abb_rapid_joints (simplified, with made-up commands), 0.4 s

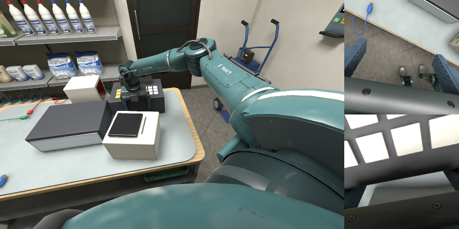R joints 93 29 -115 61 -79 69 61, 594 -245 89, 5 -3 -100, -50 -86 0, 105. L joints 121 54 -96 104 -79 87 36, 480 231 372, 34 -10 -93, -27 -96 0, 99. Torso joints 479. Base. Head -40 45. Camera 87 -50 540, 54 -46 -70, -64 -77 0
T_ROB_R: MoveAbsJ [92.5,29.2,-114.5,61.5,-79.2,69.3,60.6], v10, fine, tool0;
T_ROB_R: g_MoveTo 105.0;
T_ROB_L: MoveAbsJ [121.5,53.5,-96.3,104.2,-79.0,87.0,35.7], v10, fine, tool0;
T_ROB_L: g_MoveTo 99.0;
Set_torso [479.3];
Set_base [0.0,0.0,0.0];
Set_head [-40.1,44.9];

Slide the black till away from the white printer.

T_ROB_R: MoveAbsJ [91.5,27.7,-114.2,54.9,-80.3,68.0,57.4], v80, fine, tool0;
T_ROB_L: MoveAbsJ [121.2,52.7,-96.5,103.3,-79.1,86.9,35.6], v10, fine, tool0;
Set_base [0.1,-0.1,0.0];
Set_head [-39.9,44.9];
